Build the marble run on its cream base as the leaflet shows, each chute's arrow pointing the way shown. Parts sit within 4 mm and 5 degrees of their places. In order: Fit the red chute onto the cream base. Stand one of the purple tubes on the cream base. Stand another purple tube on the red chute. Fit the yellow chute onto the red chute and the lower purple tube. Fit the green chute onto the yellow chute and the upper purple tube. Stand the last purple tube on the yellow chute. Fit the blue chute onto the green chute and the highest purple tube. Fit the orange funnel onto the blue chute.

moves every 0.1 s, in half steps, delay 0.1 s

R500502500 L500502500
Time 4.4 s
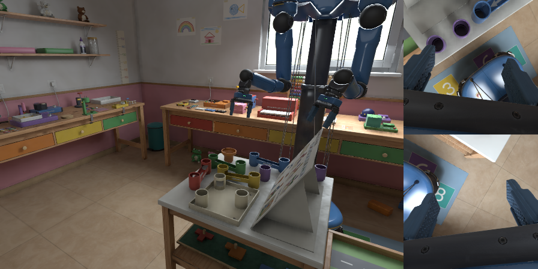C518 R554584581485597479403482485094e630545633 L633577514459591492472496596094e710546574

L506502496500498500500
R498502500 L517502491498496500500
R494500498500500502500 L537502483498490498500
R492500495498500504500 L560502471496484498500
R489498493498500506500 L583502458494480500500
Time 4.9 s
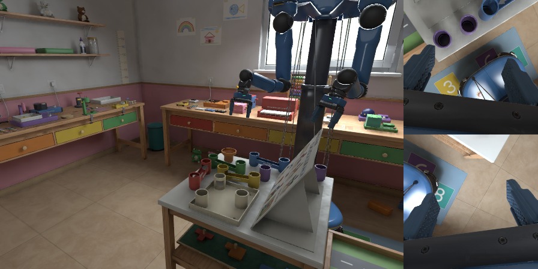C518 R553584580484596478403480485094e629545633 L641577510461591487465498594094e713546577

R485498491497502508500 L600502450492474499500
R481496488497502508500 L611504446492472499500
R479494486497500510500 L613504443490470499500
R473494484495500512500 L613502441490470499500
R469494482495502512500 L613502443490470501500
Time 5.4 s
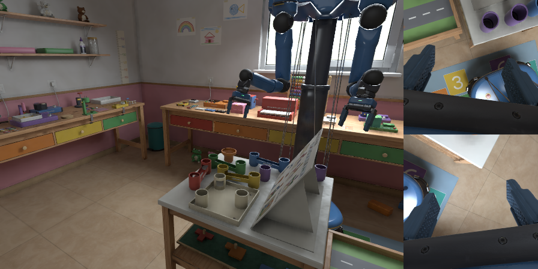C518 R548582577476594476405473486094e628546632 L669577497466590472444504583094e717546584

R465492481495502514500 L615502443490470503500
R464490479493502515500 L615502443490472503500
R464490479493502515500 L615502443490472503500
R466492479493502515500 L615502443490472505500
R467492481495502516500 L615500441489472507500
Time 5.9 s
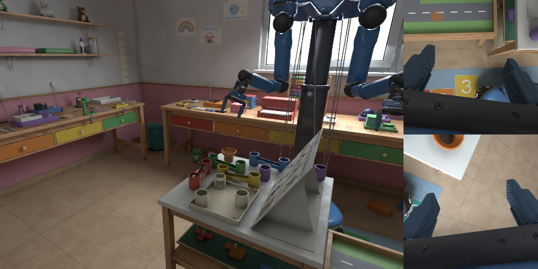C518 R537579571462588470410458490094e625546630 L704576480472584454422508562094e714546584

R469492484495502514500 L615500441489472507500
R473494484495500512500 L615502443489472507500
R477494484495500512500 L617500443489472509500
R481494486495502510500 L615500443489474509500
R483496491497502508500 L611500444489476511500
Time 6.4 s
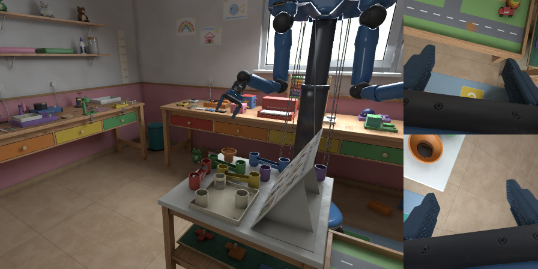C518 R530577567453582467415448493094e623546630 L733576466478578441409506541094e716546575

R487498493498500506500 L598500452489480511500
R488498495498500504500 L581500460491482507500
R492500497500500504500 L556500470494486506500
R494500498 L535498483496492504500
L519500491498496502500
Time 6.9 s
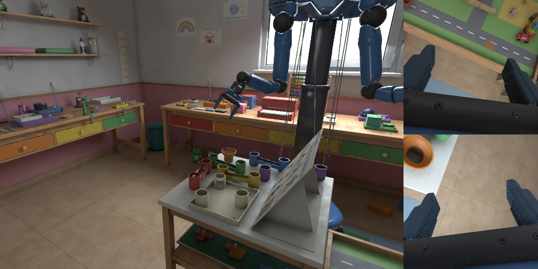C518 R527576565449579466417444494094e622546629 L755576455482571432403500526094e725544563

hold
hold
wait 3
R500504500 L500504500
hold
hold
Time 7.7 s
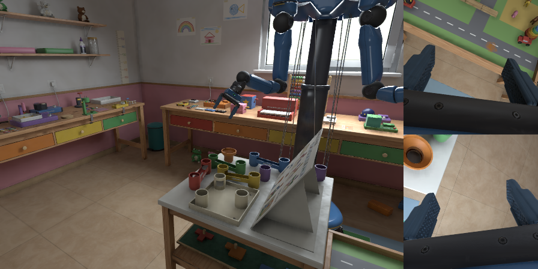C518 R527576565449579466417444494094e622546629 L756576454482571431403500525094e725544562

hold
B500499500
B500495500
L498502500 B501490500
R498504502 B502485500
B502480500
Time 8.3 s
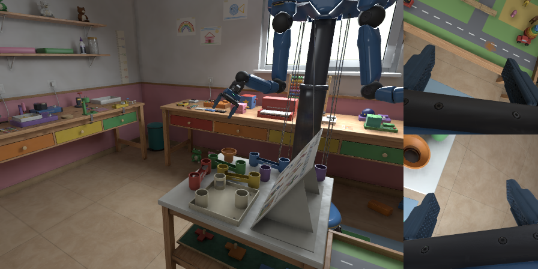C518 R524576566449579466417444494094e618546630 L753576455482571431403499525094e721544564

B502475500
B503471500
B504467500
B504463500
B504459500
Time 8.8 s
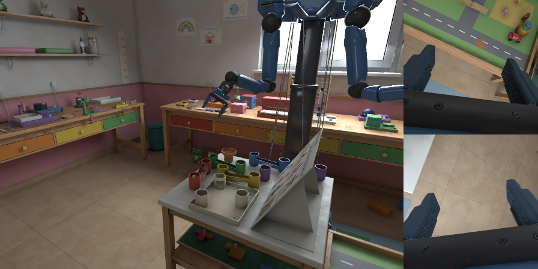C518 R508576572449579466417444494094e602546636 L736576461482571431403500525094e705544570

B504455500
B505452500
B505449500
B505445500
B506442500
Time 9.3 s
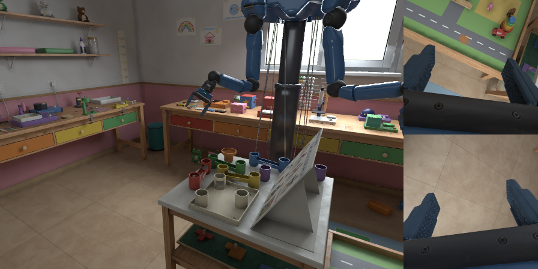C518 R481576582449579466417444494094e576546646 L710576471482571431403500525094e679544579

B506440500
B506439500
B506437500
B507436500
B507434500
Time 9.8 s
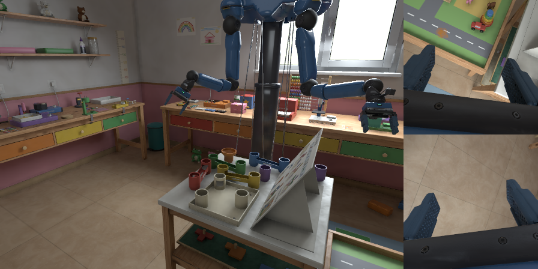C518 R452576593449579466417444494094e550546655 L680576482482571431403500525094e653544589

B507434500
B506434500
B506434500
B506435500
B506436500
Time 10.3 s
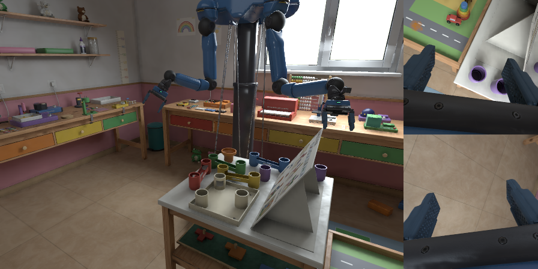C518 R414576607449579466417444494094e509546672 L642576497482571431403500525094e612544604

B506436500
R494504494500500500500 B506437499
B507438500
B507441500
B507444500
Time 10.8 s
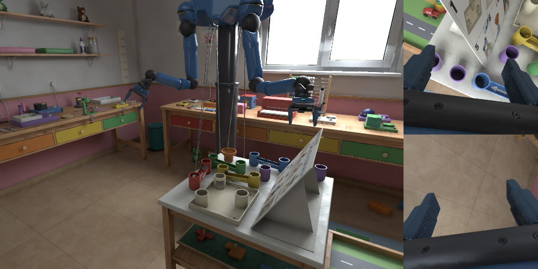C518 R380576620449579466417444494094e475546684 L608576509482571431403500525094e579544615

B505447500
R506498502 B504450500
B504454500
B504457500
B505462501
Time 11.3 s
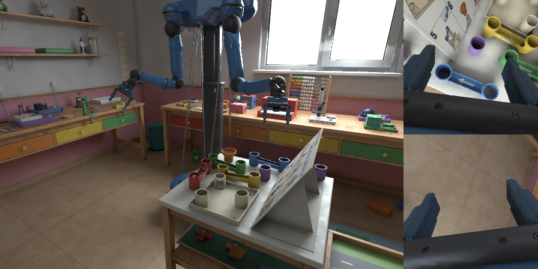C518 R355576630449579466417444494094e450546693 L583576519482571431403500525094e553544626

B504466500
B503469500
B502472500
B502477500
B501483499
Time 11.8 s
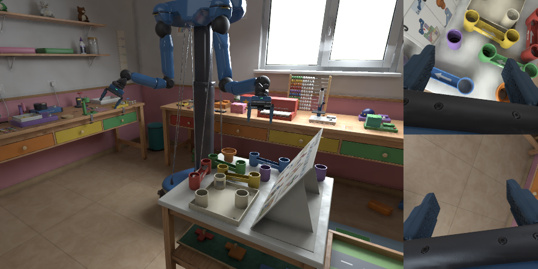C518 R339577635449579466417444495094e436546698 L568576525482570431403500525094e539544631

B501488500
B501493500
hold
B503499500
L502498502 B508498500
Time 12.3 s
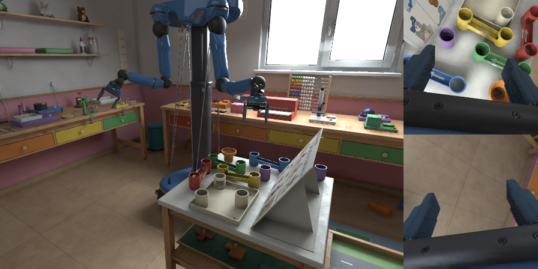C518 R335576636449579466417444494094e430546700 L564576525482571431403500525094e533544633

B513497500
B519497500
B524497500
B528496500
B531495500
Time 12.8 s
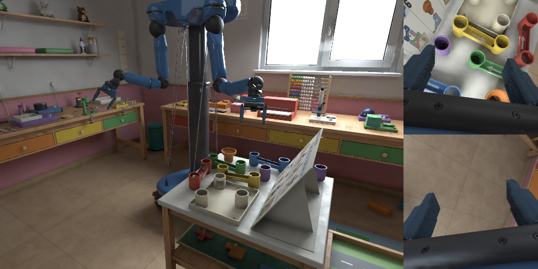C518 R329576627449579466417444494094e424546691 L558576516482571431403500525094e527544624

B534494500
B536494500
B537494501
B538495501
B538495500
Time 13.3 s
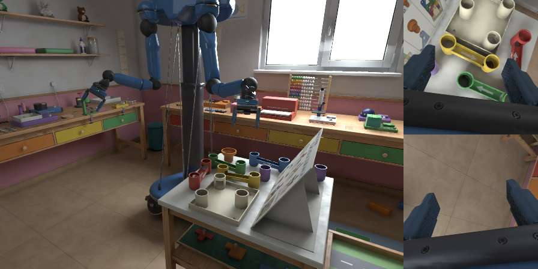C518 R317576610449579466417444494094e412546674 L546576499482571431403500525094e515544607

B538494500
B536494500
B534495500
B531495500
B527496500
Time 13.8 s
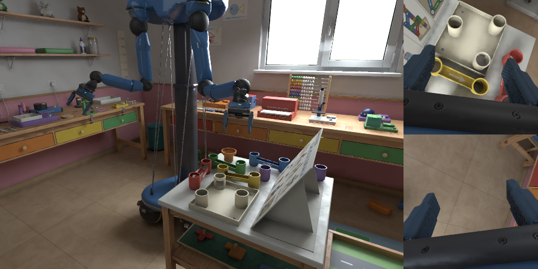C518 R306577593449579466417444494094e401546657 L534576482482571431403500525094e503544591

B522497500
B518497500
B513498500
B508499500
hold
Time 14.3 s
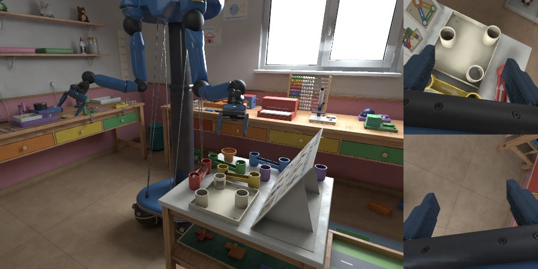C518 R300577585449579466417444494094e395546650 L529576475482571432403500525094e498544583

hold
hold
L496506506504500498500
L485518509510500497500
L473532514519502493500
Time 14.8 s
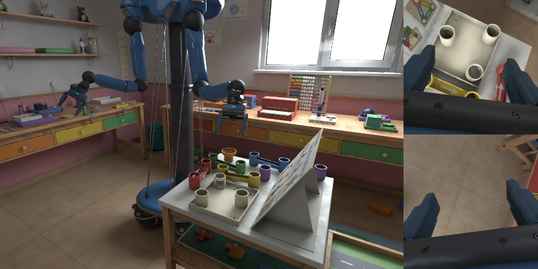C518 R301576586449579466417444494094e395546650 L528578476483573434403500525094e498544583

L462546523527504490493
L449562534535504487500
L441574541541504485466
L436578545545504483500
L434578545547506486500
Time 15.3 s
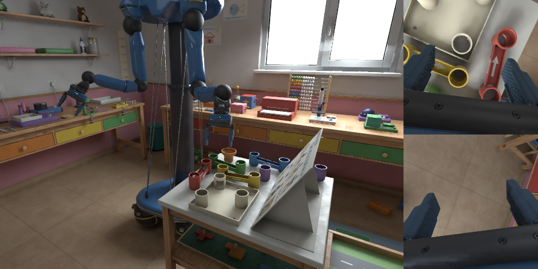C518 R300576586449579466417444494094e395546650 L515594484490591460404502528089e494545583

L439578541547506488500
L445574538543506489500
L458564527533504493500
L473554516520502496500
L485538507510502499500
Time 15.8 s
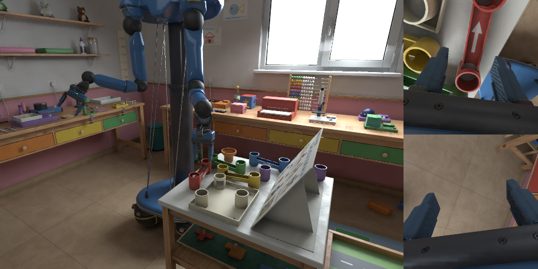C518 R300576585449579466417444494094e395546650 L500615494500600498406500534060e491543573

L494524502
L498510498500500500500
L500502498
hold
hold
hold
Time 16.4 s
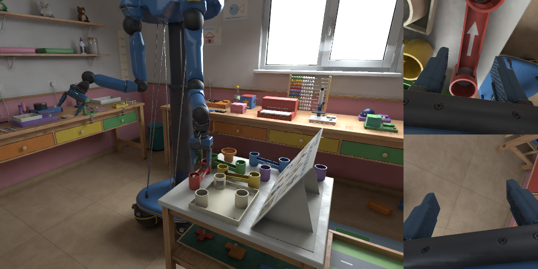C518 R300576586449579466417444494094e395546650 L499619494500600500406500534060e491542572

hold
L500498500
L500496500
hold
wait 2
L500506498
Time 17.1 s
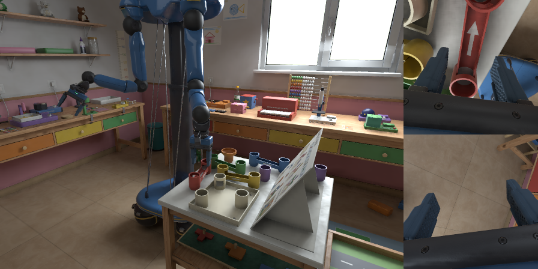C518 R300576586449579466417444494094e395546650 L499618494500600500406500534060e491542572

L498516494
L498538494
L498558494
L498558494
L498548494500500500460
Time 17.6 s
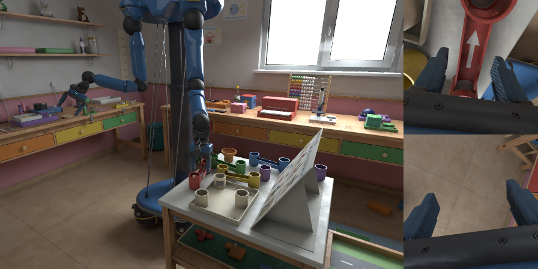C518 R300576586449579466417444494094e395546650 L499630492500600500406500534060e492540566

L498532496500500500460
L498518498500500500460
hold
L500500500498500500460
L500498500498500500490
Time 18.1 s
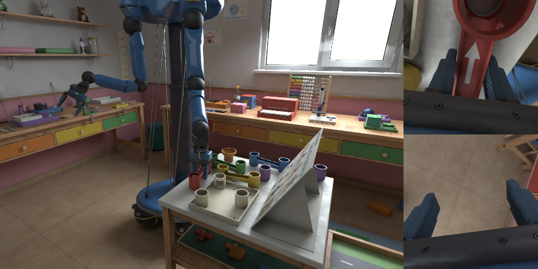C518 R300576586449579466417444494094e395546650 L499635492500600500406500534038e492538562

L500500500500500500490
L500500500500500500490
hold
hold
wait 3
L500488500500502500500
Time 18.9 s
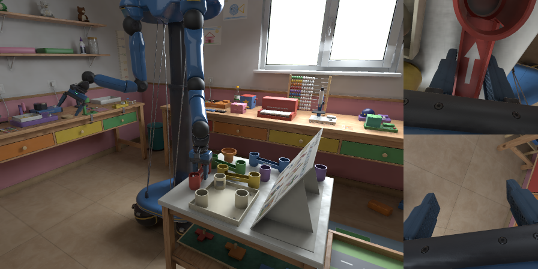C518 R300576586449579466417444494094e395546650 L499635492500600500406500534038e492538562

L500474498502504500500
L502454494502512500500
L505434486502524498500
L514422477504542498500
L520418470506558498500
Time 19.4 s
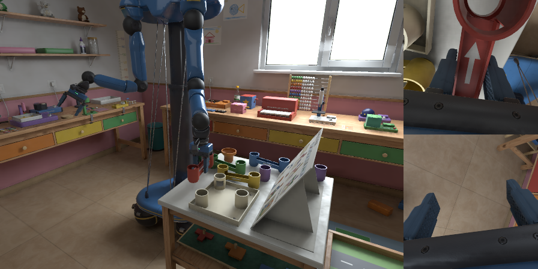C518 R300576586449579466417444494094e395546650 L500620489501600501415500552038e492539564

L527422466504566498500
L533432464502570498500
L535440463500572500500
L535444463500574500500
L535446463500574500500
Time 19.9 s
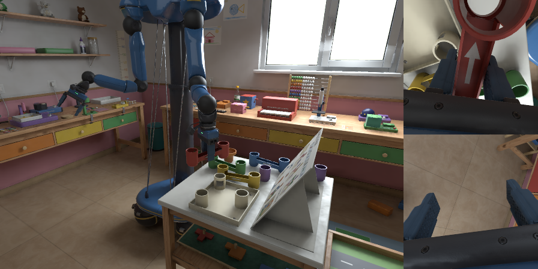C518 R300576586449579466417444494094e395546650 L508603479503600502460500592038e494536558

L535448461500574502500
L535450463500574502500
L535450463500574502500
L537450463500574502500
L537450463500574502500
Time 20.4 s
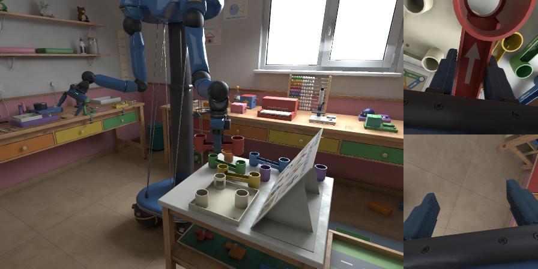C518 R300576586449579466417444494094e395546650 L519588468501600500537500593038e500528546

L535452463500572500500
L533454466502566500500
L526460472502558500500
L522470478500546500500
L515480485500530500500
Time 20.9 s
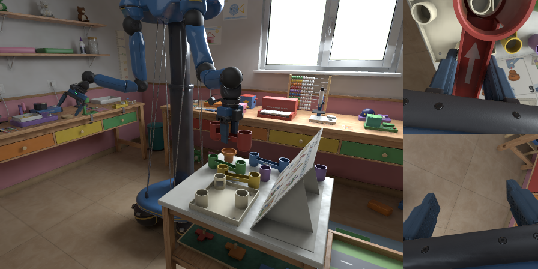C518 R301576586449579466417444494094e395546650 L527576459500600500582500557038e506519536

L509486491500518500500
hold
L500498500500502500500
hold
hold
R500502500 L500502500
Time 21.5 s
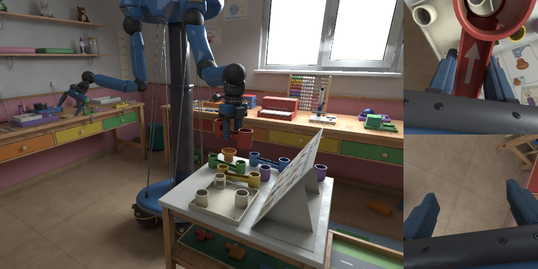C518 R300576586449579466417444494094e395546650 L528575458500600500587500550038e507517535

R500512500e500512500 L500512500e500512500
R500524500e500526500 L500524500e500528500
R500536500e500538500 L500536500e500538500
R500546500e500540500 L500544500e500542500
R500552500e502540502 L500550500e500542500
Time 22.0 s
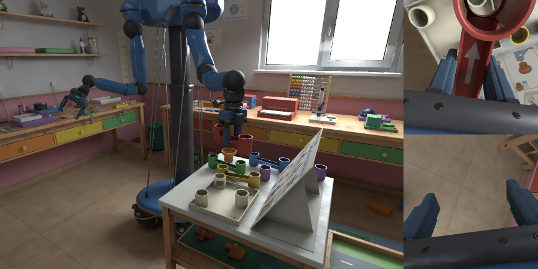C518 R300585585449579466417444494094e396554650 L529583458500600500587500550038e507524535

R500544502e502540500 L500544500e500540500
R500540502e500540500 L500538500e500540500
R500538500e500540500 L500536500e500540500
R500538500e500540500 L500538502e500540502
R500538500e500540500 L500538500e500540502
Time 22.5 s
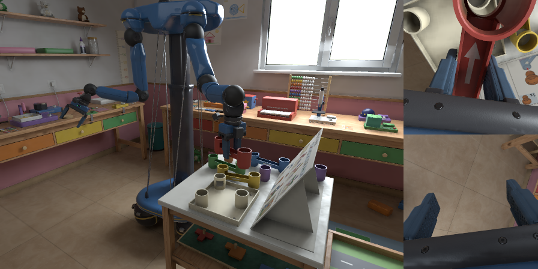C518 R300596586449579466417444494094e396563650 L529594458500600500587500550038e507533535

R500538500e500540500 L500538500e500540500
R500540500e500540500 L500538500e500540500
R500540502e500540500 L500540500e500540500
R500540502e500540500 L500540502e500542500
R500538500e500540500 L500536500e500540502
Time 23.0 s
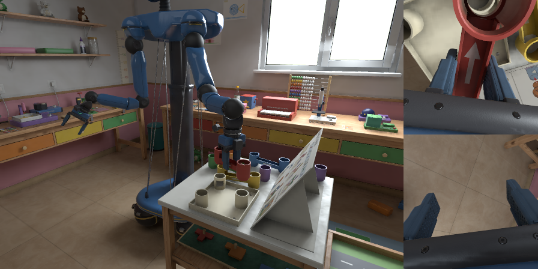C518 R300607586449579466417444494094e396574650 L529606458500600500587500550038e507544535

R500534500e500540500 L500534500e500540500
R500526500e498540498 L500524500e500540500
R500514500e498524498 L500512500e500526500
R500502500
hold
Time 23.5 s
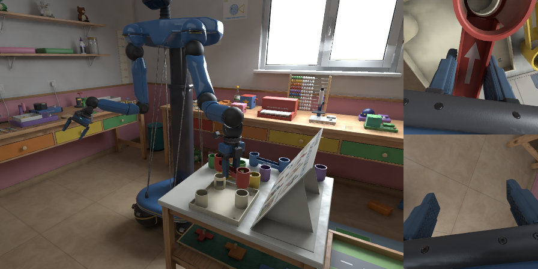C518 R300614585449579466417444494094e395584649 L529612458500600500587500550038e507554535

hold
hold
L500502500
L498508500
L498516500500502502500
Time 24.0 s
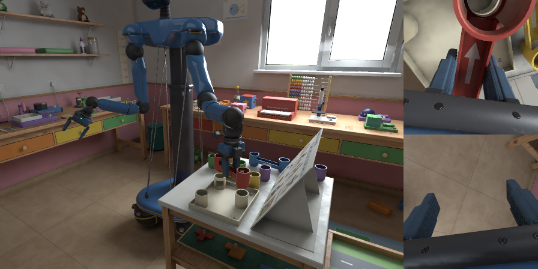C518 R300614585449579466417444494094e395584649 L528613458500600500587500550038e507554535

L498526500
L500532500
L500526500
L500516500
L500512500
